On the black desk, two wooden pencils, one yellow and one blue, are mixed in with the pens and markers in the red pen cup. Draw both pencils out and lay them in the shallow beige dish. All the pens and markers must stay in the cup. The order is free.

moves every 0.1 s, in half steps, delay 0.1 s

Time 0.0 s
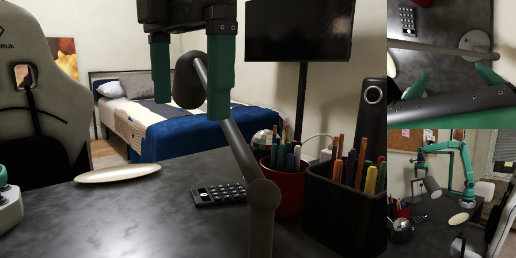C514 R497515325500600500552500415110

hold
R505492504
R515478511500502500489
R529460523501504503500
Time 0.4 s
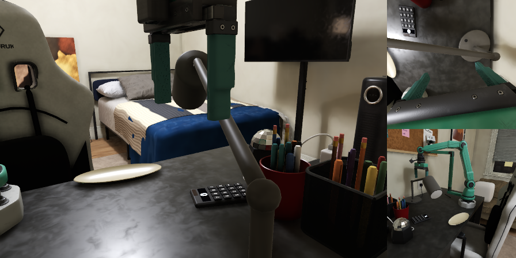C514 R497515325500600500552500415110

R544444534501504503471
R559440548502506505500
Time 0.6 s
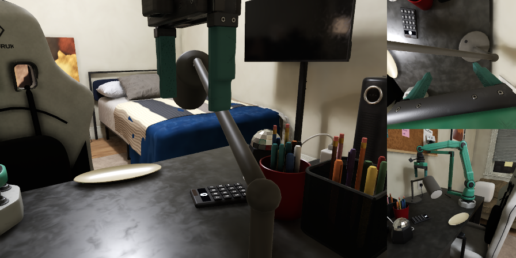C514 R499512326500600500552500414099

R572444563500506504479
R580464578500508504500
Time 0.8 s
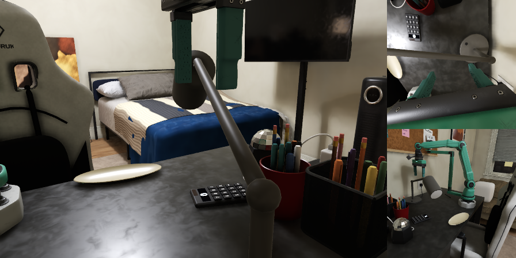C514 R503507330499600500550501414080

R581488590499508502481
R580516598
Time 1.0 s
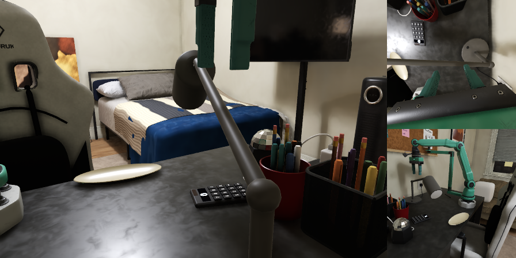C514 R509503335497600501549502413059

R577540603498506499487
R576556605499506497500
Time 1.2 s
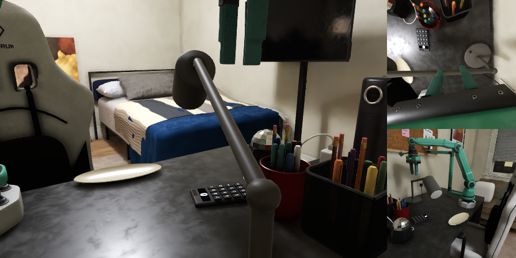C514 R515503343497600501547502412040

R575566607499508497494
R573566606500506496500
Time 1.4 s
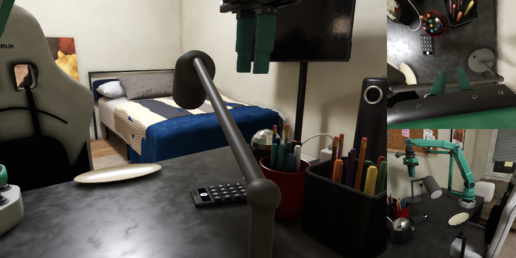C514 R521507351497600500546502411027

R570564604500506496500
R565560595500504496500
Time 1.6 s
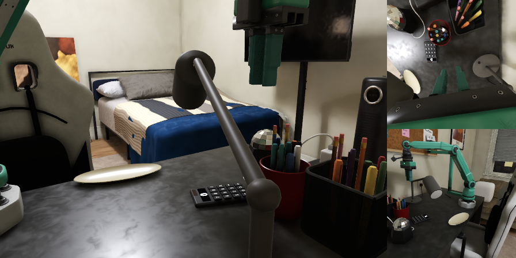C514 R527513359497600500544501410021

R556556582
R542552560
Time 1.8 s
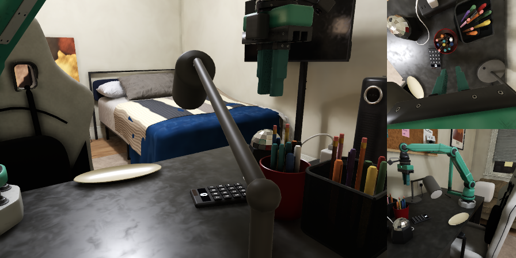C514 R533517367499600500542501409021

R528548540
R516538521501500498500
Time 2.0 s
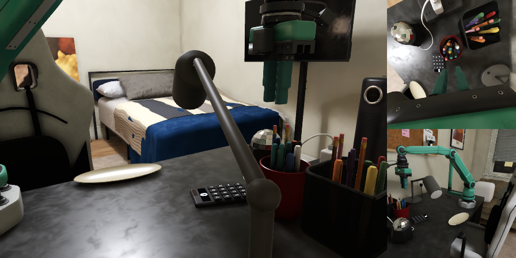C514 R537522373499600500542500409021

hold
hold
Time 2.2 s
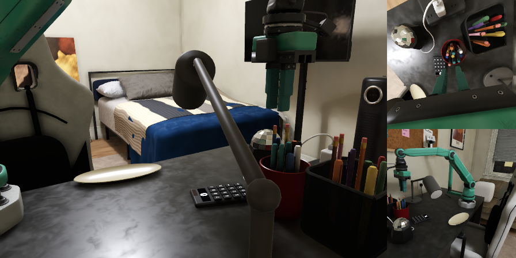C514 R538525375499600500542500409021

hold
hold
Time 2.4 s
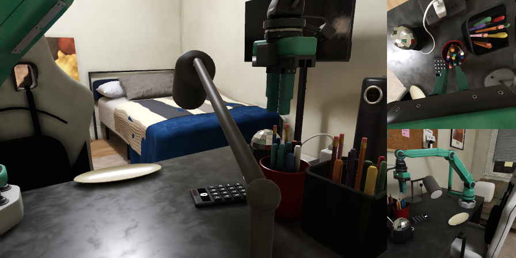C514 R539526376500600500542500409021

hold
R499512502
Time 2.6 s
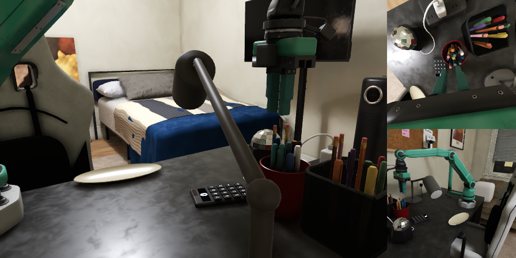C514 R539527376500600500542500409021

R496526503
R496542505
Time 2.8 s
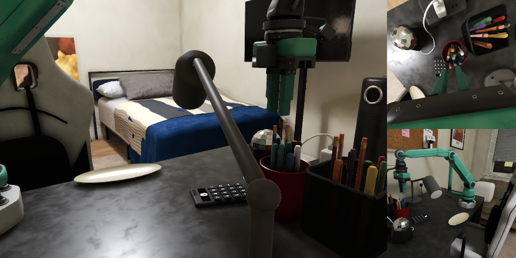C514 R539527376500600500542500409021

R498550504
R498548504
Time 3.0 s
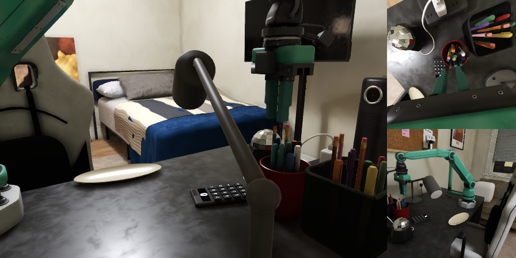C514 R538531376500600500542500409021

R499540502
R500526500
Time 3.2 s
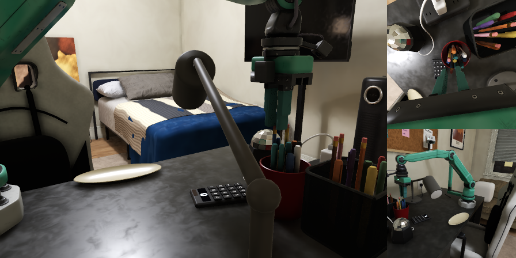C514 R538534376500600500542500409021

R500514500
hold
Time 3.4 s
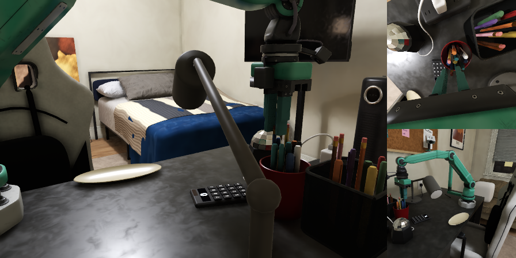C514 R538536376500600500542500409021

R500502500500500500486
hold
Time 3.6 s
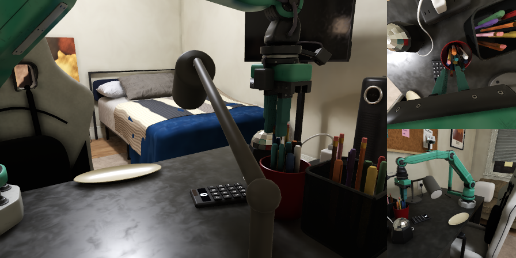C514 R538537376500600500542500409021

hold
hold
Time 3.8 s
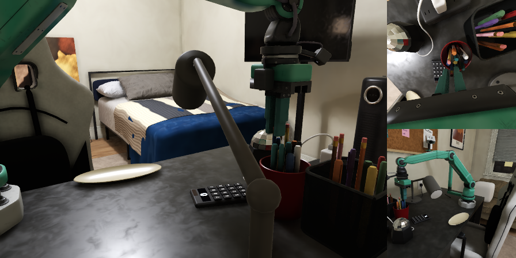C514 R538537376500600500542500409006

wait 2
R500484500
R500466500
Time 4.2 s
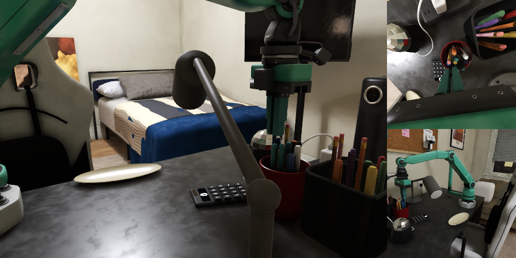C514 R538537376500600500542500409006

R500442500
R500422500
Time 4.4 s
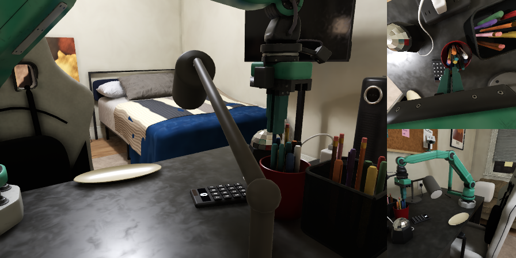C514 R538535376500600500542500409006

R500404500
R500388500
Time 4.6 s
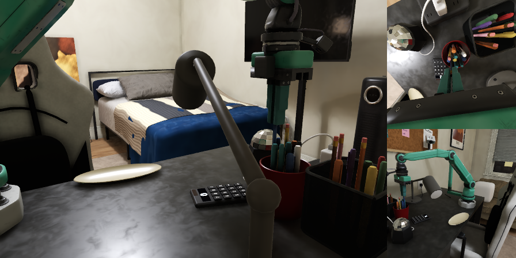C514 R538530376500600500542500409006

R500380500
R500376500
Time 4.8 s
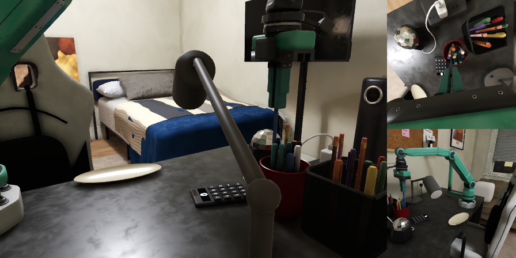C514 R538522376500600500542500409006

R498386499
R497400501
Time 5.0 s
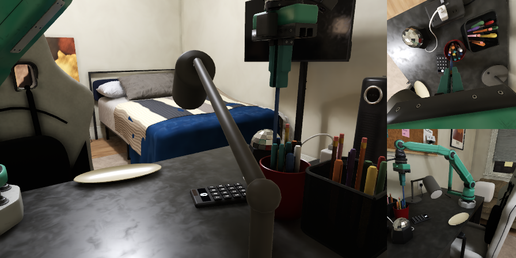C514 R538512376500600500542500409006

R491424509
R485446522
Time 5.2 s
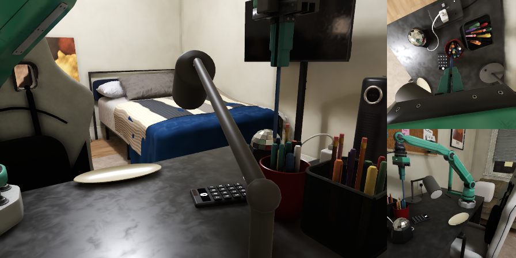C514 R538503376500600500542500409006

R472468540500498500500
R460488561
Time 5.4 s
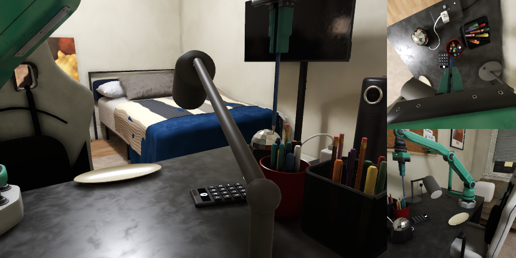C514 R537498377500600500542500409006

R447504583
R441516600
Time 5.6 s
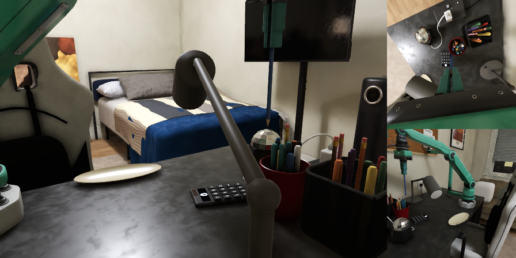C514 R535496381500600500543500410006

R439522615501500498500
R439526624502500496500
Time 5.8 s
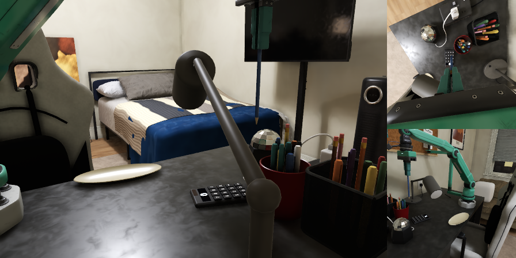C514 R530497389500600500543500410006

R441526629503500495500
R440526631503502495500
